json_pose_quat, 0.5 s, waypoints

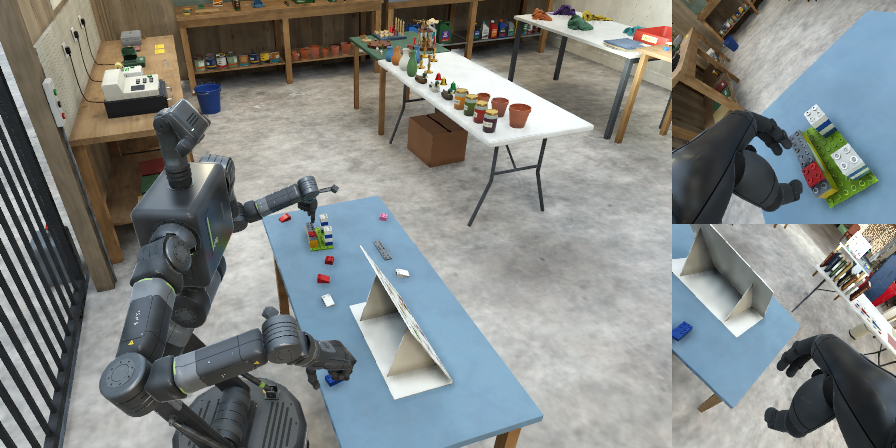R 420 -422 366, 0 0 -100, 82 58 0, 48, tips 14 15 124, 24 78 125, 6 78 125, -10 40 66, -22 39 60. L 252 560 145, 0 0 -100, 23 -97 0, 40, tips 15 -20 124, 23 -75 126, 6 -75 125, -10 -40 66, -21 -39 60. Base. Camera 516 -1139 1260, -8 83 -56, 100 8 -3
{"right": {"position": [0.420, -0.422, 0.366], "rotation": [0.001, -0.459, -0.888, 0.000], "gripper": 0.048, "thumb": [0.014, 0.015, 0.124], "index": [0.024, 0.078, 0.125], "middle": [0.006, 0.078, 0.125], "ring": [-0.010, 0.040, 0.066], "little": [-0.022, 0.039, 0.060]}, "left": {"position": [0.252, 0.560, 0.145], "rotation": [0.001, 0.993, 0.115, -0.001], "gripper": 0.040, "thumb": [0.015, -0.020, 0.124], "index": [0.023, -0.075, 0.126], "middle": [0.006, -0.075, 0.125], "ring": [-0.010, -0.040, 0.066], "little": [-0.021, -0.039, 0.060]}, "base": [0.000, 0.000, 0.000]}

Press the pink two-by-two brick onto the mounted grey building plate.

{"right": {"position": [0.419, -0.420, 0.367], "rotation": [0.001, -0.460, -0.888, -0.001], "thumb": [0.015, 0.016, 0.124], "middle": [0.006, 0.077, 0.125], "little": [-0.021, 0.039, 0.060]}, "left": {"position": [0.251, 0.561, 0.145], "rotation": [0.002, 0.993, 0.115, -0.001], "index": [0.024, -0.075, 0.125], "middle": [0.006, -0.074, 0.125], "ring": [-0.010, -0.041, 0.066]}, "base": [-0.044, 0.116, -0.104]}
